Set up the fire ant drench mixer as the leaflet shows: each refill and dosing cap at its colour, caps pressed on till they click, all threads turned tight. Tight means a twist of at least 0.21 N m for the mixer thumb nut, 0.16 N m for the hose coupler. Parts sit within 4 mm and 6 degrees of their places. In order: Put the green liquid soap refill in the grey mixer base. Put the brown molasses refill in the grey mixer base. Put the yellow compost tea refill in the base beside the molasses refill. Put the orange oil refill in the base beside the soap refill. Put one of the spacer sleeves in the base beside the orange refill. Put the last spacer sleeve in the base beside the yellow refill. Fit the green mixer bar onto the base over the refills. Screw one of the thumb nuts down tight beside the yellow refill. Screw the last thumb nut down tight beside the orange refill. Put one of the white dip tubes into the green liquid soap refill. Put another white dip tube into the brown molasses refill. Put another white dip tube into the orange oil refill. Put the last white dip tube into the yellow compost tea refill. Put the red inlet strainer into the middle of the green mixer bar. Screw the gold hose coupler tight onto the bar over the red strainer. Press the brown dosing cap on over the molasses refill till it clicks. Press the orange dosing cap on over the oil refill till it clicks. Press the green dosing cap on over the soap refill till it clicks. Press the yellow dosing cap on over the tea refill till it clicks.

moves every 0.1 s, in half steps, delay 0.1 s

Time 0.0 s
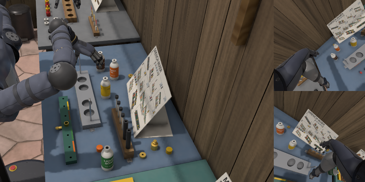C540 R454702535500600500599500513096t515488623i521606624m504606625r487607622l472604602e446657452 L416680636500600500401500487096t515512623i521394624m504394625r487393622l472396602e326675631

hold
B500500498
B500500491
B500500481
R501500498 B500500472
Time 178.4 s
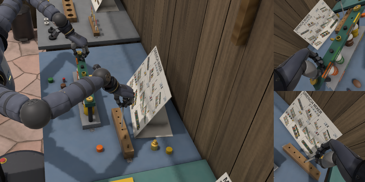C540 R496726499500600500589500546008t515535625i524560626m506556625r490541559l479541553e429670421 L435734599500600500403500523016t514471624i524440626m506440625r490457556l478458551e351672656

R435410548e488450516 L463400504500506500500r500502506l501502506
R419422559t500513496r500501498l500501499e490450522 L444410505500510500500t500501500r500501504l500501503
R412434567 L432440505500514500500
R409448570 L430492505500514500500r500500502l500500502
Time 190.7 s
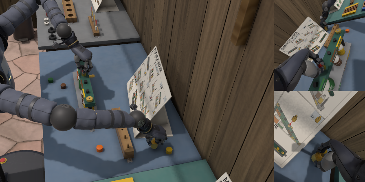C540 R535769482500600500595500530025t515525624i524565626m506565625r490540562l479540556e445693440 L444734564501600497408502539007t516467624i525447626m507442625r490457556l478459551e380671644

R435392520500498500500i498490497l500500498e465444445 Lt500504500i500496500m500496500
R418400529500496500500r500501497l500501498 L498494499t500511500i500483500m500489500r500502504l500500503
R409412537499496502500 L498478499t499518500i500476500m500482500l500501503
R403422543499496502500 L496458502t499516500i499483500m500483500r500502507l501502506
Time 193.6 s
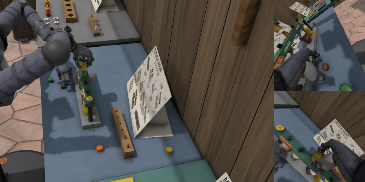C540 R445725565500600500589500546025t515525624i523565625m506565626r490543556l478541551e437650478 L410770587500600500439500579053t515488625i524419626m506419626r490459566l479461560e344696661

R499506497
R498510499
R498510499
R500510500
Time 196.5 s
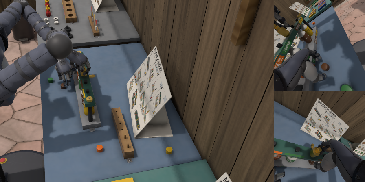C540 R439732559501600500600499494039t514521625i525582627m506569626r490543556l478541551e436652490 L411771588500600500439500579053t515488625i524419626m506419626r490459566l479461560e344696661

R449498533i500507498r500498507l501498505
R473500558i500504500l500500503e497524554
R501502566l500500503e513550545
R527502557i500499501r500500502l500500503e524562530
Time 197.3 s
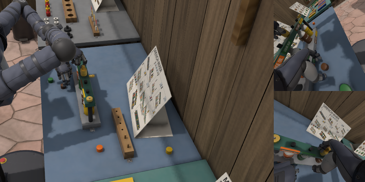C540 R435732573500600499600500494056t515510625i523584626m507578625r490541565l478540558e438663501 L410771588500600500439500579053t515488625i524419626m506419626r490459566l479461560e344696661

R504502421m499506501
R475500428m498498500
R454498459i499495500m498497500
R445498496i499492500m498497500
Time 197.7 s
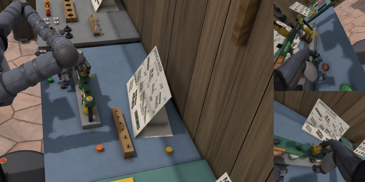C540 R437732559500600500600500495063t514510625i524589626m508587626r490540566l479539559e442662489 L410770587500600500439500579053t515488625i524419626m506419626r490459566l479461560e344696661

R456500532m499497500
R474502557
R501502563i501500500e495530553
R524500558i501501500e508550535
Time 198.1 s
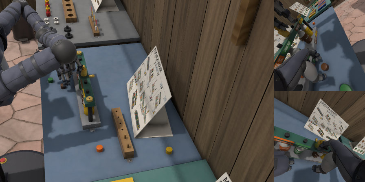C540 R428732564500600500600500494058t514510625i523582626m505583626r490540566l479539559e439661497 L410770588500600500439500579053t515488625i524419626m506419626r490459566l479461560e344696661

R547504534e512538507
R560506505i500501500m502506500e510504478
R551504467
R532500437m500506500
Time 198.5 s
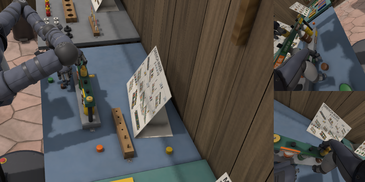C540 R435732573500600499600500494056t514510625i524583626m507580625r490540566l479539559e440667501 L410771588500600500439500579053t515488625i524419626m506419626r490459566l479461560e344696661

R503500423m499503500
R476500430m498497500
R454500459m498497500
R443498495i498492500
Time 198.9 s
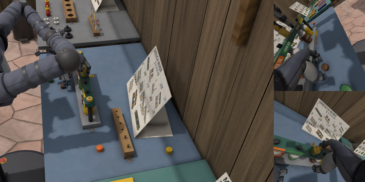C540 R437733559500600500600500494063t515510625i525590625m508587625r490540566l479539559e443666489 L410770587500600500439500579053t515488625i524419626m506419626r490459566l479461560e344696661

R454500531i499494500m499498500
R474502557i500497500
R501502563i501500500
R525500556i501502500m501500500e493518535
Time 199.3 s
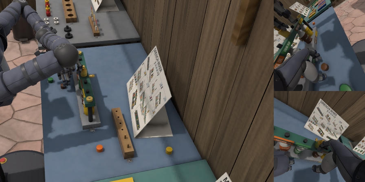C540 R428732563500600500600500494058t514510625i523582625m506584625r490540566l479539559e441666497 L410770587500600500439500579053t515488625i524419626m506419626r490459566l479461560e344696661

R547504534m502504501e500510507
R561506506m502506500e508498479
R551504467m501507501e517498454
R534500441m500507501
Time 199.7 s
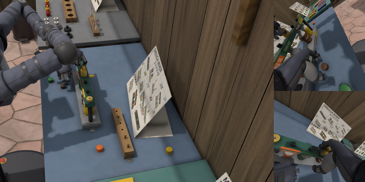C540 R435733573500600499600500494056t515510625i524583625m507580625r490540566l479539559e440667501 L410771588500600500439500579053t515488625i524419626m506419626r490459566l479461560e344696661

R517500450m499504500
R504498477m498498500
Rm499497500
Rm499497500
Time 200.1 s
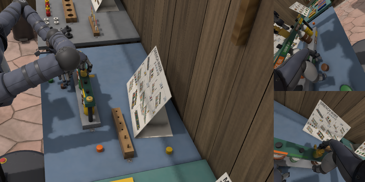C540 R440733564500600500600500495061t515510625i524585625m508587626r490540566l479539559e443667492 L410770587500600500439500579053t515488625i524419626m506419626r490459566l479461560e344696661

R500500500i499498500
Ri499498500m499498500
Rm500498500
R499500497i499498500
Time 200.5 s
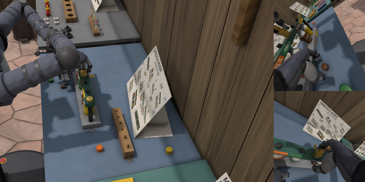C540 R440733565500600500600500494060t515510625i524584625m506585626r490540566l479539559e443666492 L410770587500600500439500579053t515488625i524419626m506419626r490459566l479461560e344696661

R499500497
Ri500497500
hold
Rm500499499
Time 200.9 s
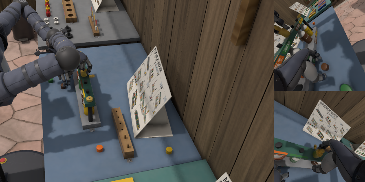C540 R440733564500600500600500494059t515510625i524584625m507584626r490540566l479539559e443666492 L410770588500600500439500579053t515488625i524419626m506419626r490459566l479461560e344696661

R503500515i499497500
R511502545
R504502537i500499500m500499500
R490502490i500501500
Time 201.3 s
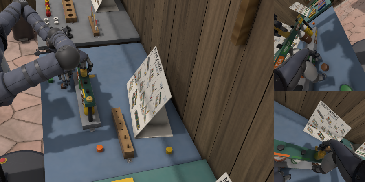C540 R441733569500600500600500494058t515510625i523582625m506584625r490540566l479539559e442667496 L410770587500600500439500579053t515488625i524419626m506419626r490459566l479461560e344696661

R481500445i500502500
R482498420
R499500442
R530500501i499494500
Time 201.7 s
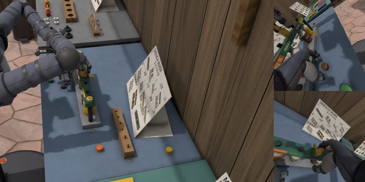C540 R439733561500600500600500495061t515510625i524588625m507584625r490540566l479539559e443666489 L410771588500600500439500579053t515488625i524419626m506419626r490459566l479461560e344696661

R533500554i500498500
R509502579
R485502554
R473500494i500501500
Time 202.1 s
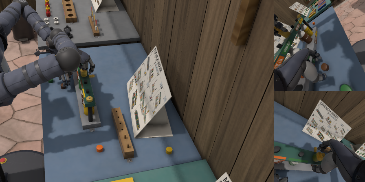C540 R443733568500600500600500494058t515510625i524583625m506583625r490540566l479539559e442668494 L410771588500600500439500579053t515488625i524419626m506419626r490459566l479461560e344696661

R475498444
R483498418
R501500443i500498500
R529500503i499494500
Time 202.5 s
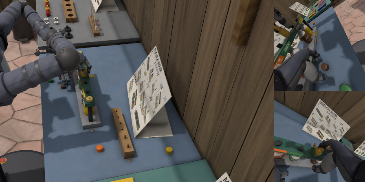C540 R439733560500600500600500495061t515510625i525588625m507584625r490540566l479539559e443666489 L410771587500600500439500579053t515488625i524419626m506419626r490459566l479461560e344696661

R533500554i500498500
R509500579
R485500554
R475500492i500501500
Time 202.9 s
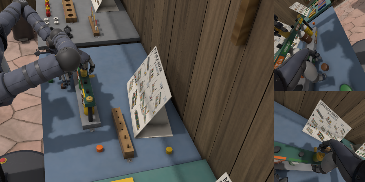C540 R443733566500600500600500494058t515510625i524583625m506583625r490540566l479539559e442668495 L410770587500600500439500579053t515488625i524419626m506419626r490459566l479461560e344696661

R476498442
R480498419
R500500444
R531500502i499494500
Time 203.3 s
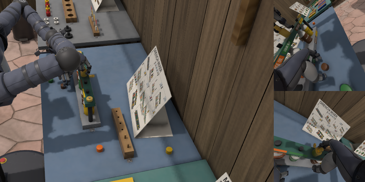C540 R439733560500600500600500494062t515510625i525589625m507584625r490540566l479539559e443666489 L410770587500600500439500579053t515488625i524419626m506419626r490459566l479461560e344696661

R534500552
R508502578
R483502553
R473500494
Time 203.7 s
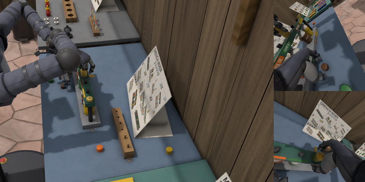C540 R443733568500600500600500494058t515510625i524583625m506583625r490540566l479539559e442668495 L410771588500600500439500579053t515488625i524419626m506419626r490459566l479461560e344696661

R475498444
R483498418
R501500443
R530500501i498494500
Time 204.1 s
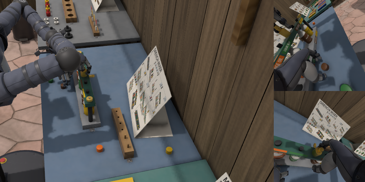C540 R439733561500600500600500494061t515510625i525588625m507584625r490540566l479539560e443667489 L410771588500600500439500579053t515488625i524419626m506419626r490459566l479461560e344696661

R534500552
R509500579i500500501
R485500554i500501500
R473500494
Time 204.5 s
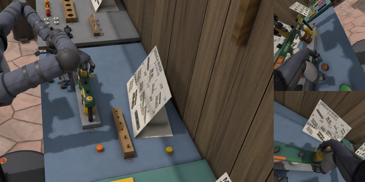C540 R443733568500600500600500494058t515510625i523583625m506583625r490540566l479539559e443668494 L410771588500600500439500579053t515488625i524419626m506419626r490459566l479461560e344696661

R475498444
R480498419
R498500443
R531500502i499494500
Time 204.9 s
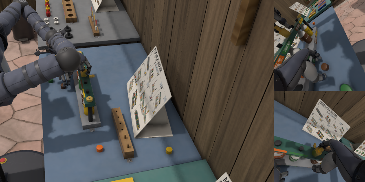C540 R439733563500600500600500494062t515510625i525588625m507586625r490540566l479539559e444667489 L410770588500600500439500579053t515488625i524419626m506419626r490459566l479461560e344696661

R542502536
R524506530i500499500
R506506513
hold
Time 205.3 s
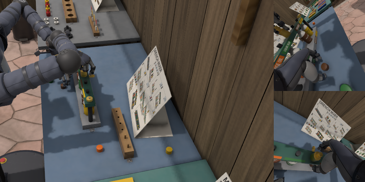C540 R445734564500600500600500494058t515510625i523583625m506583625r490540566l479539559e444668490 L410771588500600500439500579053t515488625i524419626m506419626r490459566l479461560e344696661

hold
hold
hold
hold
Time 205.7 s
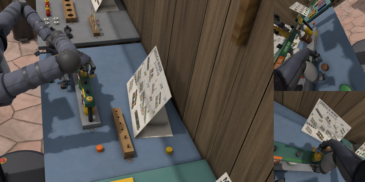C540 R444734564500600500600500494058t515510625i523583625m506583625r490540566l479539559e444668490 L410770587500600500439500579053t515488625i524419626m506419626r490459566l479461560e344696661

R500500500
R499500502
hold
hold
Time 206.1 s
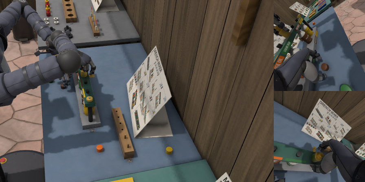C540 R445734564500600500600500494058t515510625i523583625m506583625r490540566l479539560e444668490 L410770587500600500439500579053t515488625i524419626m506419626r490459566l479461560e344696661

hold
hold
Rt500503500i500495500m500496500
Rt500511500i500488500m500488500
Rt500511500i500488500m500488500
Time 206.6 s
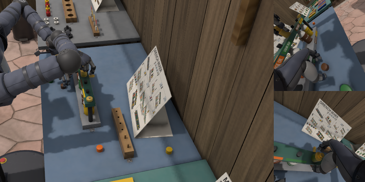C540 R444734564500600500600500494057t515510625i523582625m506582625r490540566l479539560e444668491 L410770587500600500439500579053t515488625i524419626m506419626r490459566l479461560e344696661

Rt500511500i500488500m500488500
Rt500511500i500489500m500488500
Rt500511500i500496500m500495500
Rt500499500i500501500m500495500
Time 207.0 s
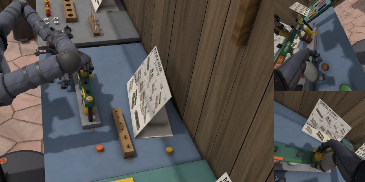C540 R444734564500600500600500494029t515523625i524567625m506567625r490540566l479539560e444668491 L410770587500600500439500579053t515488625i524419626m506419626r490459566l479461560e344696661

Rt501507498i499496499m500497499
Rt502520494i499489497m499491496r500500497l500500498
Rt503530490i498484495m499487494
R500500500500504500500t503529490l501500497
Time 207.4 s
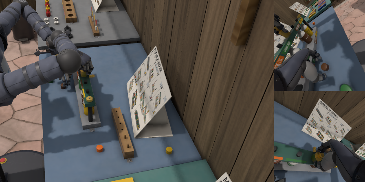C540 R444734564500600500600500494025t515525625i524566625m506564625r490540565l479539558e444668491 L410770587500600500439500579053t515488625i524419626m506419626r490459566l479461560e344696661

R501500498500528500500t503530489i498484495m500487494r500500497
R501500498500552500500l501501497
R501500498500562500500t503530489m500486494r500500497e481494549
R500500500500564500500t504532488i497483495m499485494r499500497l500500498e486506545
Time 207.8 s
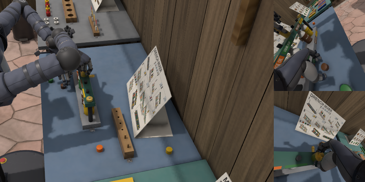C540 R444734564500600500595500468024t514526624i525565625m507564625r491540561l479540555e443669495 L410770588500600500439500579053t515488625i524419626m506419626r490459566l479461560e344696661

R501500498498564499500t505533488l500500498e495532541
R501500498500562500500r500501497l500500498
R501500498500562500500t508532489i496485495l500501498
R499500497500558500500t510530489i497487495m499486494r500501498e489510531
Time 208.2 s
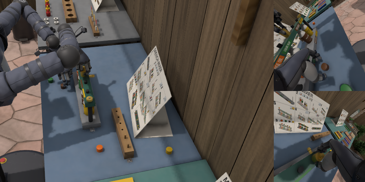C540 R445734564500600500569500428023t509526624i525563625m506564625r490541558l479540553e440673504 L410770588500600500439500579053t515488625i524419626m506419626r490459566l479461560e344696661

R499498497500536500500t512529490i497488496r499501498l500501499
R499498497500514500500t513528491m499487494l500501499
Rt514527491r500501499
Rt515527491r500502499
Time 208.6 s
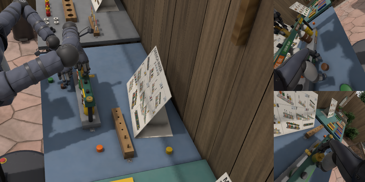C540 R445734564501600500551500414023t508526624i525563625m506564625r490542556l478541551e439674509 L410771588500600500439500579053t515488625i524419626m506419626r490459566l479461560e344696661

R499500497500506500500i497488496m499488495
R498500499500532500500t515527491e489492515
R500498500502554501500t515527491e481482524
R504498500502540501500
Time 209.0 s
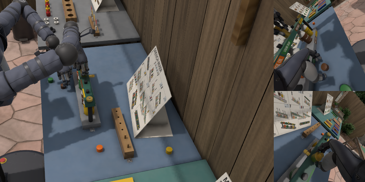C540 R444734564500600500542499409022t510526624i525564625m505562624r490543556l478541551e438674510 L410770587500600500439500579053t515488625i524419626m506419626r490459566l479461560e344696661

R506498501500516500500t515526491i496486495m500492496
hold
Rt516526491
Rt517527491i497485495m500491497 L500504500t500496500i500505500m500505500
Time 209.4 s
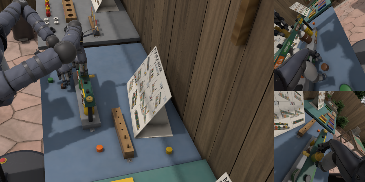C540 R444734564500600500526500404022t510526624i524565625m505562624r490543556l478541551e436673512 L410770587500600500439500579053t515488625i524419626m506419626r490459566l479461560e344696661

L501518498t500495500i500506500
Rt517528490m500491496 L501532498t500495500m500505500
L501532498t500496500i500507500m500505500
L500524500t500496500i500507500m500505500
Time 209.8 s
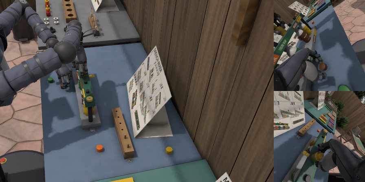C540 R444734564500600499527499404022t510526624i524565626m505562624r490543556l478541551e436673512 L410775587500600500439500579043t515483625i524425626m506425626r490459566l479461560e345697661

L502514501t500496500i500507500m500506500
Lt500495500i500507500m500506500
Lt500495500i500507500m500506500
Lt500495500i500507500m500506500
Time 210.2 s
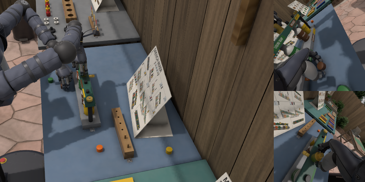C540 R444734564500600499527499404022t510526624i524565626m505562624r490543556l478541551e436673512 L410777587500600500439500579030t515478625i524434626m506432626r490459566l479461560e346699660

Lt500495500i500508500m500506500
Lt500499500i500502499m500506500
Lt500497500i499504499m500501500
Rt518527490i497484494 Lt501487497i498508497m500504498r500500499l500500499
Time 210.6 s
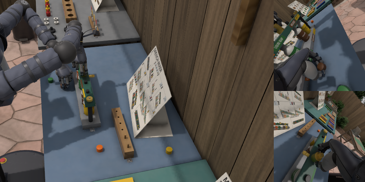C540 R444734564500600499527499404022t510526624i524565626m505562624r490543556l478541551e436673512 L410777587500600500439500579024t515477625i525439627m506437626r490459566l479461560e346699661

Lt502477494i498512497m500507496r500500497l500500497
Lt503474492i498514495m500510495l501500497
Lr500500497
Rt518528490i497483494 Lt503475492i497515495m499512495r500500497l501499497
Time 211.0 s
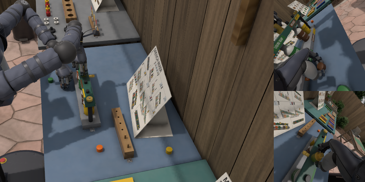C540 R444734564500600499527499404022t510526624i523565625m505562624r490543556l478541551e436673512 L410777587500600500439500579020t515474624i525440626m506438625r490460563l479461557e346699660

hold
L503500499r500500497l500500498
Lr500500497l500500498
Lt502480494i497513495m500509496l500500498
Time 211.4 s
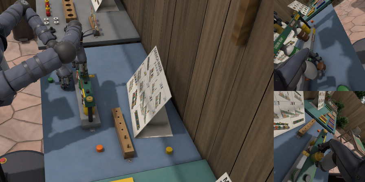C540 R444734564500600499527499404022t510526624i523565625m505562624r490543556l478541551e436673512 L410777587500600500439500579020t515474624i525440626m505438625r490460560l479461554e346699660

Lr500499497l500499498
hold
Rt510515496i498491497m500495498 Lt501489498i499506499m500504499r500500499
R504496500t500499500i500499500m500499500 L500498500t500499500i500499500m500500501r500501501l500501501
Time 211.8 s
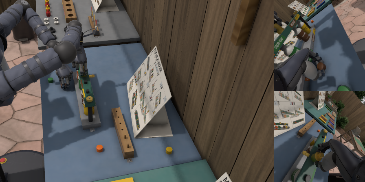C540 R444734564500600499527500404022t510526624i523565625m505562624r490543556l478541551e436673512 L410777587500600500439500579021t514475624i525440626m505438625r491459557l479460552e346699660

Rt500498500i500502500m500501500 L500496500t500501500i500498500m500498500
R504496500t501498500i500503500m500503500 Lt500502500i500497500m500497500r500500501
R504484500t501497500i500504500m500504500e496486500 L500488500t500503500i500497500m500496499
R502464501t503494500i500507500m500509500r500499502l500499501e487464499 L500470500t501507499i499490499m500493499r500500502l501500502
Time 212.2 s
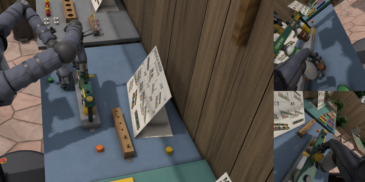C540 R444734564500600500526500403028t509523624i523567625m505565625r490543556l478541551e436672512 L410777587500600500439500579026t514477625i525437627m505435626r491460558l479461553e346698661

R499436497t505488500i500513500m501518500r500496504l501497503e476440498 L501460498t501513500i499484499m500485500l500500503
R499406495t504490500m501514500r500499505l501498505e462418494 L500460500t501509500i499484499r499499504l500501503
R505388484500498500500t503495500m501508500r500499503l500499503e455406486 L500470500500502500500t500504500m501491500r499500504l500500502
R509384468500494500500r500501505l500500502e455406469 Li500497500r500500504l500500502
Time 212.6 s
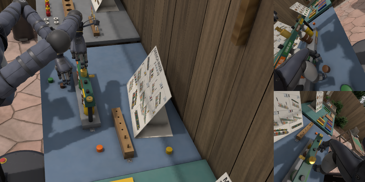C540 R445717563500600500526500403054t514512624i523580626m506581625r490541560l479539555e431660511 L410769587500600500439500579052t515488625i524420626m505421626r490459561l478461556e344696661

R516392449500490500500l500501503e463416448 L500504500r500501503
R523406428500486500500t500501500e475428428 L500516500r500500502l500500502
R529422410499484502500r500500502l500500503e474432413 L501516498r500500502
R531442398499482502500e478442402 L501508498l501500502
